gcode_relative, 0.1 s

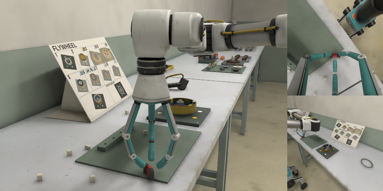R 440 39 38, 0 0 -100, -36 93 1, 28, tips 0 -20 199, 18 10 200, -18 10 199. Base. Camera 207 598 356, 39 -88 -26, -91 -41 0

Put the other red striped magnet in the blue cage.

G91 G1 X0.1 Y0.0 Z-2.8 A0.0 B0.0 C0.0 S28.1
